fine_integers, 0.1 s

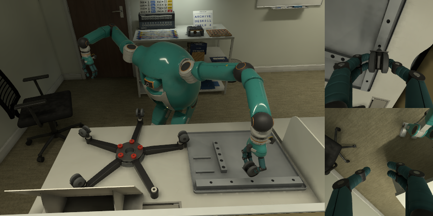R 282 -473 192, 1 0 -100, -18 98 0, 38, tips 0 -28 146, 12 27 147, -12 27 146. L 349 729 139, -4 4 -100, 56 83 1, 36, tips 0 26 145, 12 -27 147, -12 -27 146. Base. Camera 1059 845 872, -63 -53 -56, -63 78 -3
28172,-47254,19192,-2810,31170,-45,3789,0,-2810,14563,1152,2683,14658,-1151,2694,14644,34894,72878,13902,-9020,-29564,-432,3605,0,2639,14480,1151,-2668,14664,-1152,-2683,14644,0,0,0

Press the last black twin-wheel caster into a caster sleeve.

28167,-47264,19191,-2810,31169,-44,3818,0,-2822,14561,1152,2687,14650,-1152,2710,14627,35094,72908,14002,-6682,-30237,-432,2123,0,-1155,12515,1152,539,13368,-1152,424,13350,6,-10,-1
